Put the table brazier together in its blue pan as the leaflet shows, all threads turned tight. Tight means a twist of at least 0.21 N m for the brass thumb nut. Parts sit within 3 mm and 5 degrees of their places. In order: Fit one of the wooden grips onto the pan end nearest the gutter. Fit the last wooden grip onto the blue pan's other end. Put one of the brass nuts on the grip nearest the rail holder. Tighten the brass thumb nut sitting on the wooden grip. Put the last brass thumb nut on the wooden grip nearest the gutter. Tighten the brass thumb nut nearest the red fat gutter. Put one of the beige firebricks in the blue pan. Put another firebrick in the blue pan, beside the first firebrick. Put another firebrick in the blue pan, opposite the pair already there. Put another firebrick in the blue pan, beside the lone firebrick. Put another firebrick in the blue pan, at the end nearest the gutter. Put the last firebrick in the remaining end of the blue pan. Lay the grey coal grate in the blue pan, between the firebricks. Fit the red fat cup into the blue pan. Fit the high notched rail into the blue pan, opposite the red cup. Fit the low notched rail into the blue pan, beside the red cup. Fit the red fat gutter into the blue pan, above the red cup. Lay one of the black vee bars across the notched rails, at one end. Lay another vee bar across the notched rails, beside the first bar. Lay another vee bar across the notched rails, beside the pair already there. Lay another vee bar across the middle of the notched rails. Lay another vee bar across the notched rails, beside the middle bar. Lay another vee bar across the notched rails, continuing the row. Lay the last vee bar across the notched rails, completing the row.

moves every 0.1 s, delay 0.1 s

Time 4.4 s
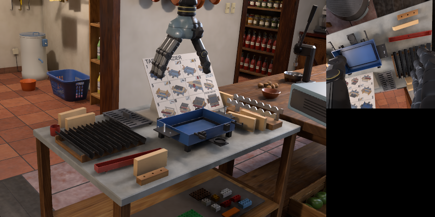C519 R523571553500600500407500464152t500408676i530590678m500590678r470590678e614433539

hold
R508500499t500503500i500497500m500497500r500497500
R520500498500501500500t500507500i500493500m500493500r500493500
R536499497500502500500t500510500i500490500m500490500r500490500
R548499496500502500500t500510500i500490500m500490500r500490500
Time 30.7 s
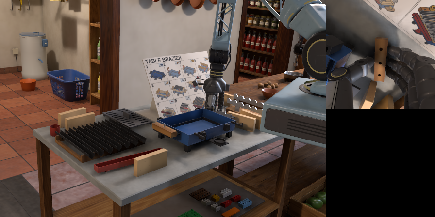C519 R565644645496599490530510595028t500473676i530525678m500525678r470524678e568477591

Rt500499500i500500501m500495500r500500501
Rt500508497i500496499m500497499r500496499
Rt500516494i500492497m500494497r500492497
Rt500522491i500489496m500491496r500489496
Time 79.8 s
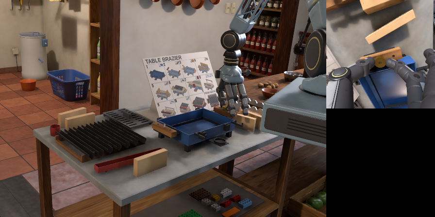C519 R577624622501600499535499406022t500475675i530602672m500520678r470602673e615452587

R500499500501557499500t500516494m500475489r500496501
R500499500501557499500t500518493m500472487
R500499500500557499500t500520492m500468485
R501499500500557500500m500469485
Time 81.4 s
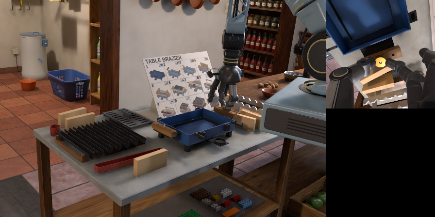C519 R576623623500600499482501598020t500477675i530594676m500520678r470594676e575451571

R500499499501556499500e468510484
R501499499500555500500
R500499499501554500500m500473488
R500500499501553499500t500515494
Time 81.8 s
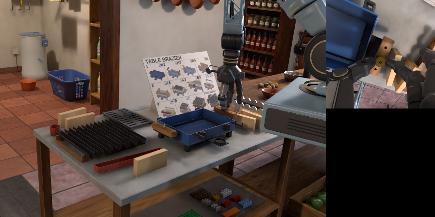C519 R576623623501600499558500582020t500477675i530594676m500520678r470594676e563455565

R499500498501552499500m500474488
R499499498500551499500
R500499499501550500500
R500500499501549500500e474515487
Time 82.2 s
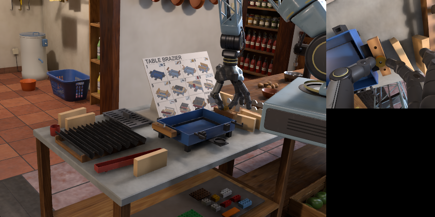C519 R576623623501600500595499530020t500477675i530594676m500521678r470594676e552460560

R500499499501549499500
R499499499500549499500
R499499499500549500500
R499499499501548500500
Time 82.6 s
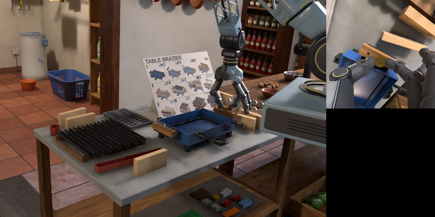C519 R576623623501600499589499454021t500477675i530594676m500520678r470594676e541466556

R500499499501547499500t500516494m500473488
R499499499501547499500
R499499499500542500500e483516490
R500499499500535500500
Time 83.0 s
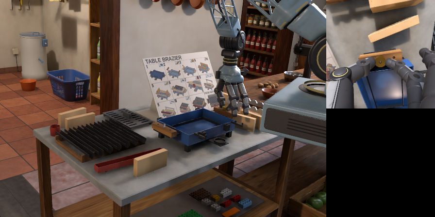C519 R576623623501600500540499408020t500477675i530594676m500520678r470594676e534472552

R500499499500522500500
hold
R500499499500502500500
hold
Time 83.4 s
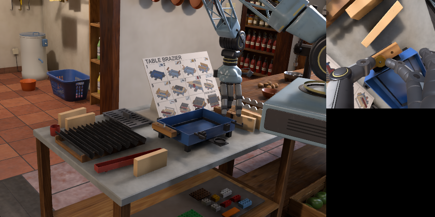C519 R576623623501600500507500400021t500476675i530594676m500520678r470594676e530476550

hold
Rt500510496m500483493
R500499500t500502499m500496499
Rt500499500m500501500
hold
R500500500
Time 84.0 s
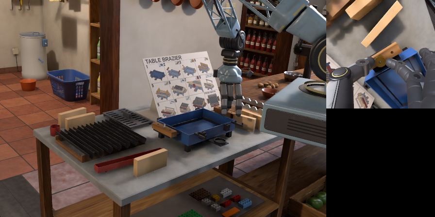C519 R576623623501600500506500400024t500475675i530594676m500522678r470594676e530476550

Rt500499500m500500499
Rt500496500i500502499m500504500r500502499
Rt500494500i500513493m500507500r500513494
Rt500494500i500517491r500520489
Rt500497500i500521488m500503500
Ri500514491r500515489
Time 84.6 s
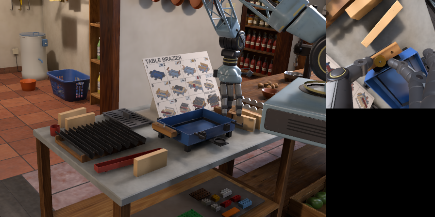C519 R575623623501600500507499400033t500471676i530600673m500527678r470601673e530476550

Rt500501500i500512491r500512491
R500500500500496500500i500509493
R500499500500486500500r500506496
R500499500500475500500
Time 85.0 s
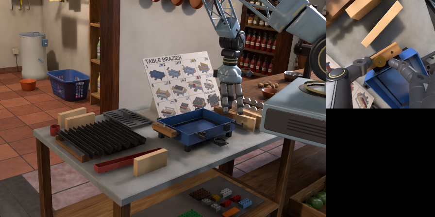C519 R576623623501600500508499400036t500469676i530621660m500529678r470622659e530476550

R501499500499464500500r500501499
R501499500499456500500e515486508
R500499500499453500500r500502498
R500499500499453500500
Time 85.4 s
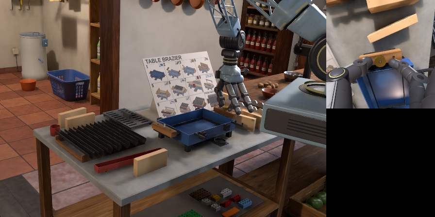C519 R576623623501600499552499415036t500469676i530624657m500529678r470622659e535471553

R500499500499452501500r500504496
R500499500499451501500e521484511
R500499500499451501500
R500500499499451500500
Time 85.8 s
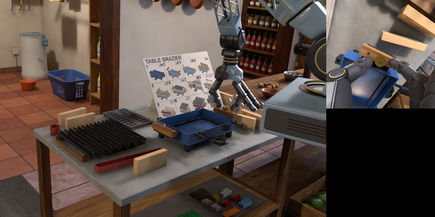C519 R576623623501600499594499466036t500469676i530624657m500529678r470622659e544464557

R501500500500451500500r500504496
R501500500499450500500
R500500500499450501500
R500500500499448501500e525489512
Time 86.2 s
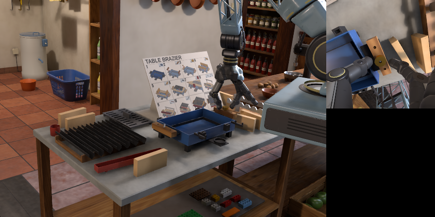C519 R576623622502600500594499535036t500469676i530624657m500529678r470622659e553459561

R501500500499447501500
R500500499499452500500
R499500500500462500500
R500501500500475500500
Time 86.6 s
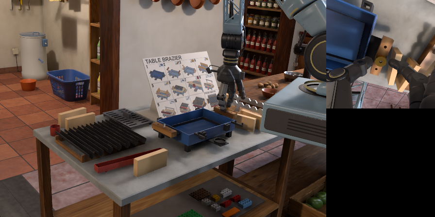C519 R576623622501600500547500588036t500469676i530624657m500529678r470622659e563454565

R500500500500488500500
hold
hold
hold
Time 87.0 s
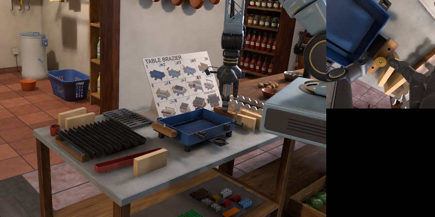C519 R576623623502600500525500597036t500469676i530624657m500529678r470622659e566453567

hold
hold
R500501500
hold
R500501500
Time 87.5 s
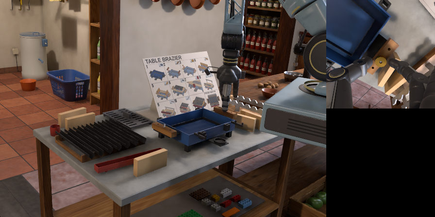C519 R576623622501600500526500597036t500469676i530624657m500529678r470622659e566453567

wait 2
Rt500503500m500497500r500503497
R500501500t500506500m500493500
Rt500509500m500490500
Rt500501500m500499500r500503497
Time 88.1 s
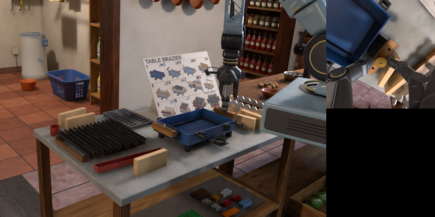C519 R576624622501600500526500597029t500473676i530624657m500525678r470621660e566454567

Rt500505499i500499501m500491497r500502498
Rt500512495i500496504m500479491r500499501
Rt500521492i500492507m500468485r500496504
R500500500500501500500t500520492i500491507m500468485r500493505
R500499499500509500500t500521492i500492506m500468485r500492506
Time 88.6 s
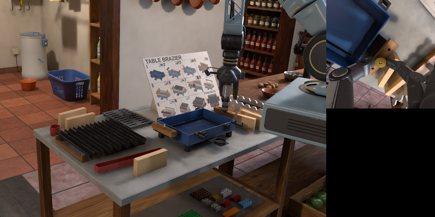C519 R576624623501600500526500597022t500476675i530622659m500521677r470619662e566454567

R500499499500518500500i500492506r500492506
R500499500500530500500i500492505r500492505
R500499500500539500500i500492505m500468485
R500500500501543500500
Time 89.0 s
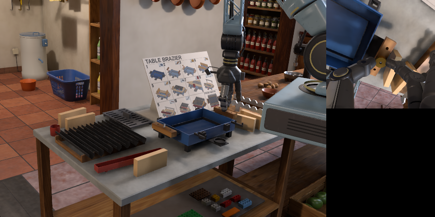C519 R576624623501600500548500588020t500478675i530611668m500520677r470609669e563455566

R500499500501543500500i500493504r500494503
R500499500501540500500i500493504r500493504
R500500500500535500500t500515494i500493504m500475490r500492504
R500500500500527500500t500511496i500495502m500481493r500494503
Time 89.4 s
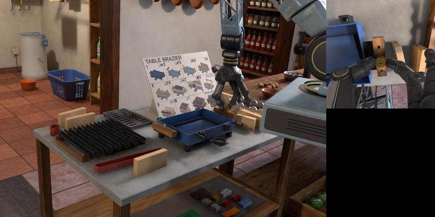C519 R576624623501600500585499552020t500478675i530604672m500520677r470603672e555458562

R500500500500521500500t500513495m500478491
R500500500500514500500t500516494i500498501m500474489r500497501
R500500500500510500500t500519493i500497501m500471487
R500500499500507500500t500521492m500468485
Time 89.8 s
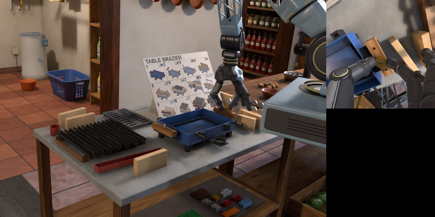C519 R576624623501600499598499517021t500477675i530597675m500521677r470596676e551460561

hold
hold
R501500500500502500500t500515494m500475490
Rt500505498m500491497
